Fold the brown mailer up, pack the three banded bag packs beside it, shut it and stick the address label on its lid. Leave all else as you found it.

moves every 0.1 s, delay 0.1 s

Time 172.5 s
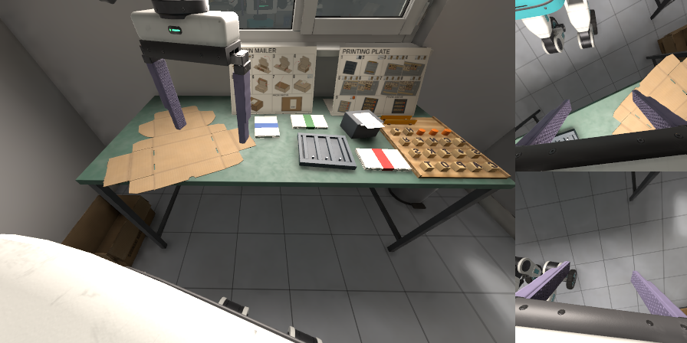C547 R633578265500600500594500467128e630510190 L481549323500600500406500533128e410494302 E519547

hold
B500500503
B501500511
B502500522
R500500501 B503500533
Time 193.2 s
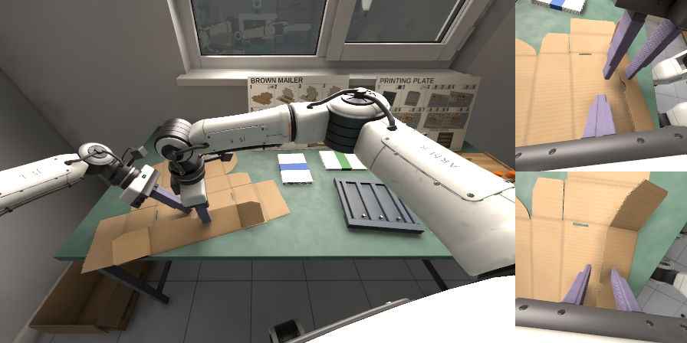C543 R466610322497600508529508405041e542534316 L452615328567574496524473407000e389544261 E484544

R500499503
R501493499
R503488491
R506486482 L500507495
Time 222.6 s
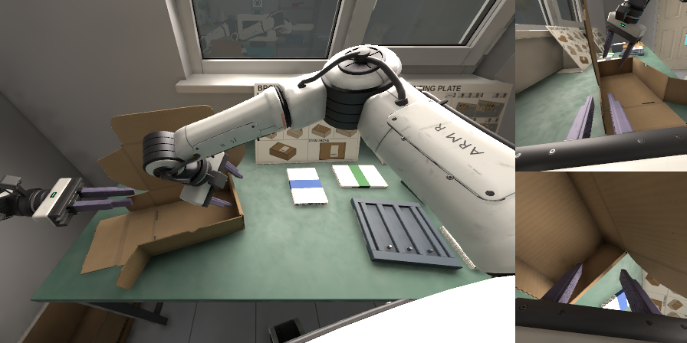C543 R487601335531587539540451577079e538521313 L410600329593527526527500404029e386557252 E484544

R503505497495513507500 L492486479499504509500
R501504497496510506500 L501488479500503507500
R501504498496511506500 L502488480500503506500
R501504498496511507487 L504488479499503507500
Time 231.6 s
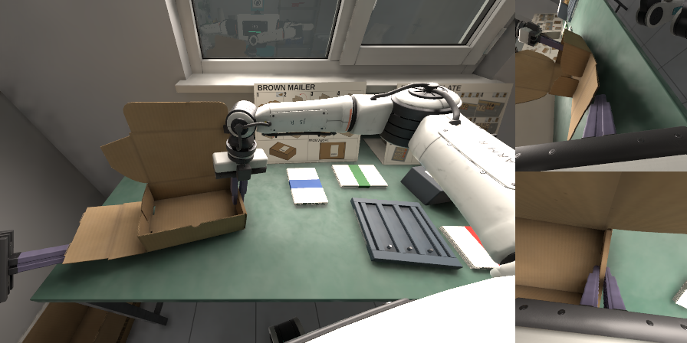C543 R488609331490599497595510530009e568532319 L402609297572550548488577437000e370542200 E484544

R499503499502500494500 L512489493503506502540
L514500486504507501540
L519498491504507501540
L526489502503507502540
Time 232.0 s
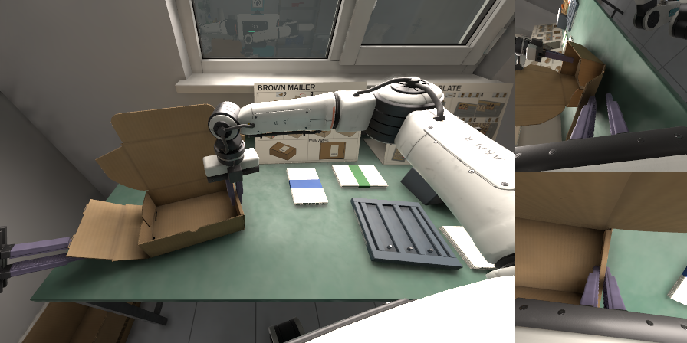C543 R488609331499600500595501532009e562531319 L407604294574550545481580443032e370540196 E484544

L531487509503508502529
L532490511503509502500
L532495511502508503500
L533497512500507504500
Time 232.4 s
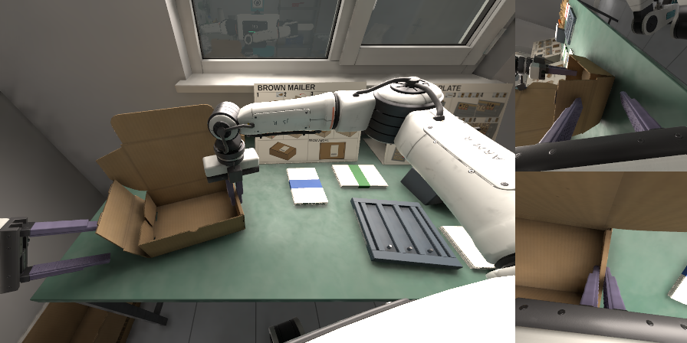C543 R488609331500600500595501531009e561531319 L420599296578550538472582449079e370541200 E484544

L531500511498507506500
L528503510497507508500
L523506509496507511500
L519508508495507515483
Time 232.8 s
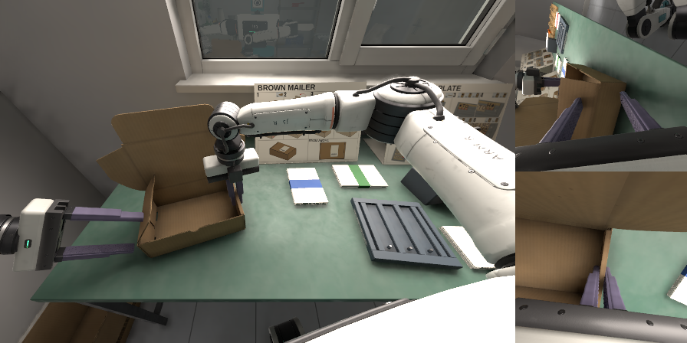C543 R488609331500600500595500531009e562531319 L433599301576558529459577451079e369544210 E484544

L509509507493504521500
L500509506491501527475
L496511507491501531500
L494513508492503531479e513486550
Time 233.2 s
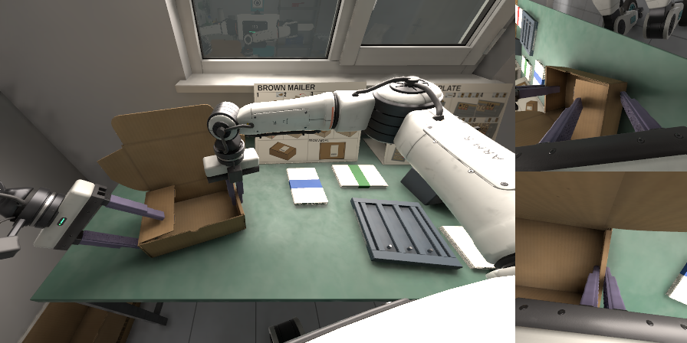C543 R488609331500600500595500531009e561531319 L437602304556581517435556448073e371543224 E484544

L494511511495507527495e516486548
L490513511496512524492
L484516513496517522500
L481516515496519520460
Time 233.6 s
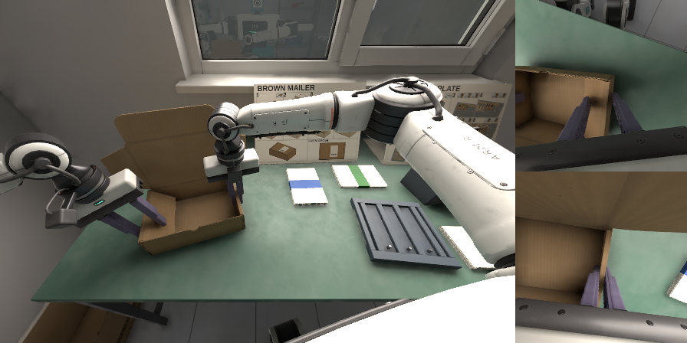C543 R488609331500600500596500529009e561531319 L434607308518598505413519454045e377538244 E484544

R499503499500499500500 L487510510497512512460
L493505503499503505475
hold
hold
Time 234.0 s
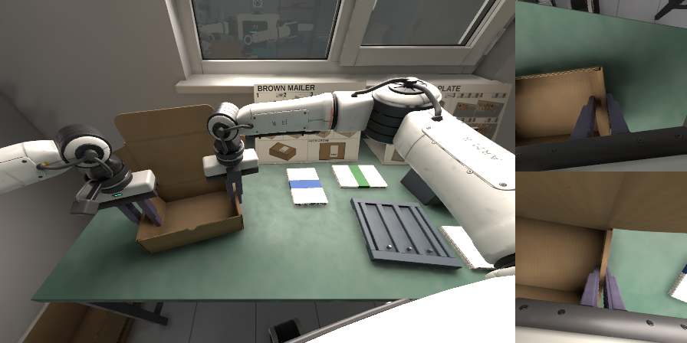C543 R487609331500600500596500528009e561531319 L430610313502600501404502471021e383537253 E484544

hold
hold
hold
L496505500
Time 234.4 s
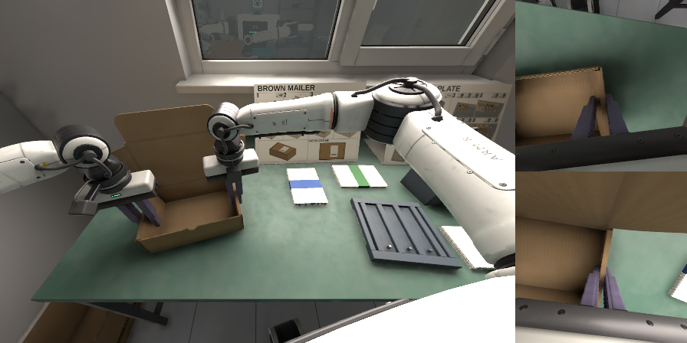C543 R487609331500600500596500528009e561531319 L430610312502600501404502471020e383537253 E484544

hold
hold
hold
hold
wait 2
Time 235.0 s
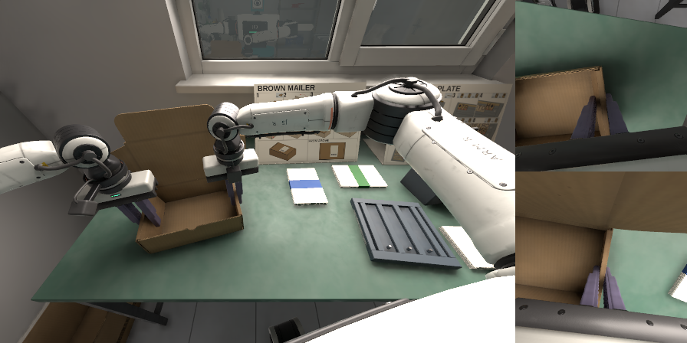C543 R487609331500600500596500528009e561531319 L430610312502600501404502472020e383537253 E484544

hold
L496504500
L497503501499498502522
hold
L497502501
hold
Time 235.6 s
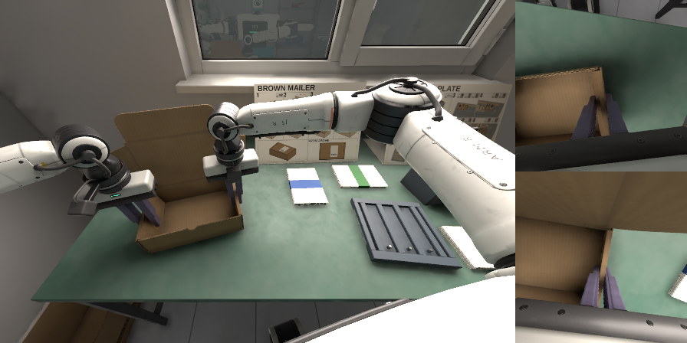C543 R487609331500600500596500528009e561531319 L430610312502600501404502472019e383537253 E484544

hold
hold
L499501500499500501460
L498500500500500500460
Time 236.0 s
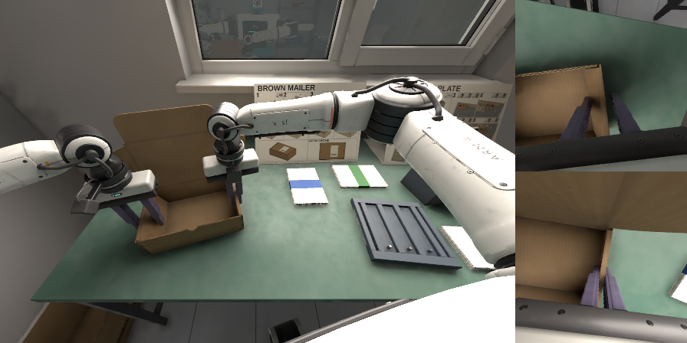C543 R487609331500600500596500529009e561531319 L430610313500600500405501470042e383537254 E484544

L497498500500500500460
L497497500500500500471
L496498500
L498499500
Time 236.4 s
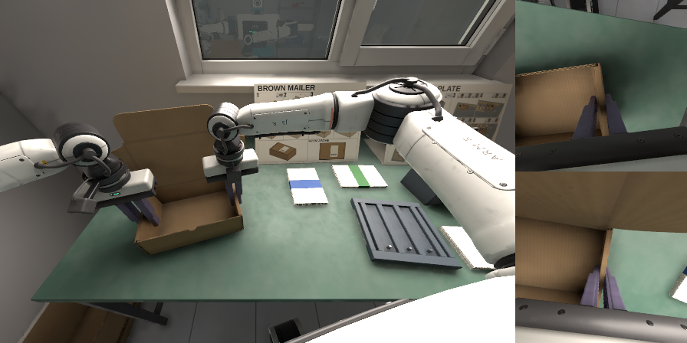C543 R487609331499600500596501529009e561531319 L429610313501600501404501471015e383537253 E484544

L500499501
L501498501500499500500
hold
hold
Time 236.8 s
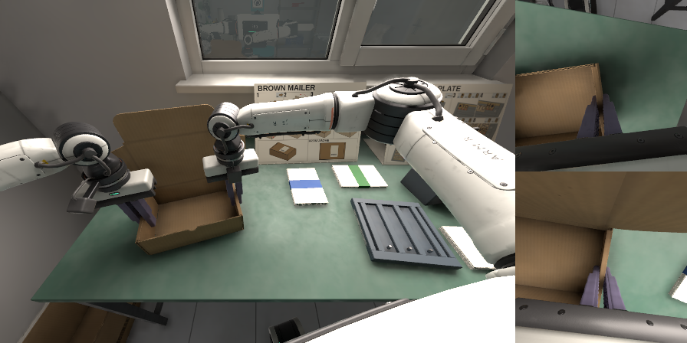C543 R487609331499600500596501529009e561531319 L429609312499600500404499471009e383536253 E484544

hold
L501502501500499499507
L501505501
L500506501
L500507501
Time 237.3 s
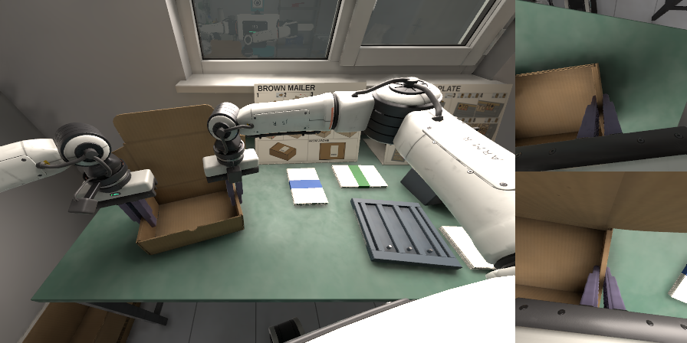C543 R488609331500600500596500529009e561531319 L429610313500600500404500471009e383537254 E484544

L500510501
L500512501
L500511500500499500507
hold
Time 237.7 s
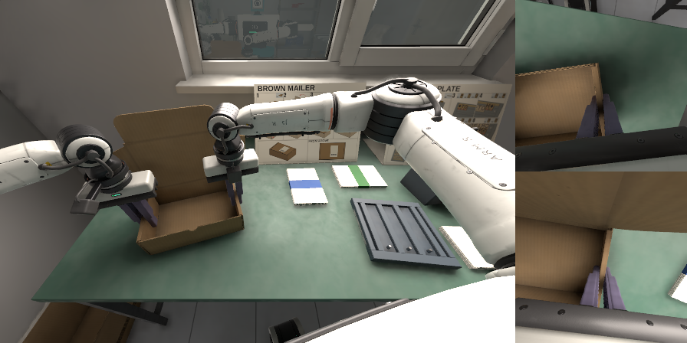C543 R487609331500600500596500529009e561531319 L429611313500600500404500471009e383537254 E484544

hold
hold
L500507499499500499530
hold
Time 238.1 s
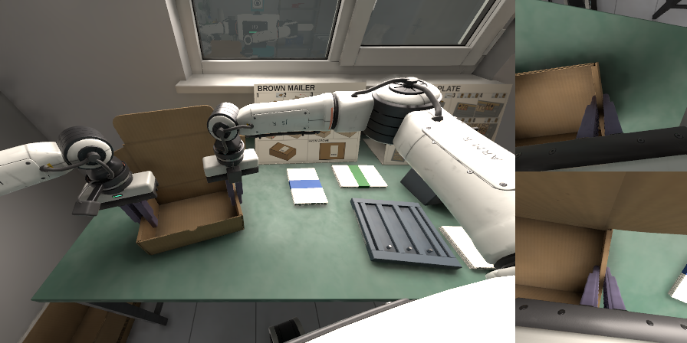C543 R487609331500600500596500529009e561531319 L429611313499600501404500471009e383537254 E484544

hold
hold
L499498499500500500539
L492488493500501501500
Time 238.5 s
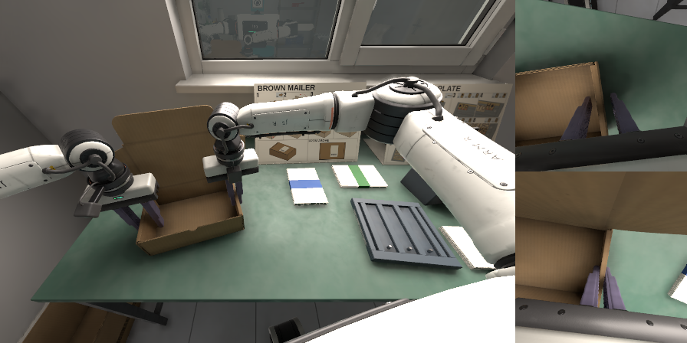C543 R487609331500600500596500530009e561531319 L429613313500600500404500471040e383538253 E484544

L486478489499505504500
L486481496497517513500
L489488505495530522500
L494492510495536526500
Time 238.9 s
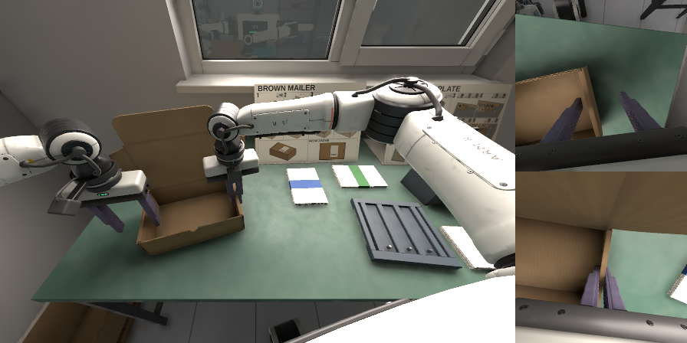C543 R488609331500600500595500530009e561531319 L424606310491600499402491483079e383534253 E484544

L499492511497536526500e526484528
L503493510500534524500
L505494509502533521500
L505495507502531518500
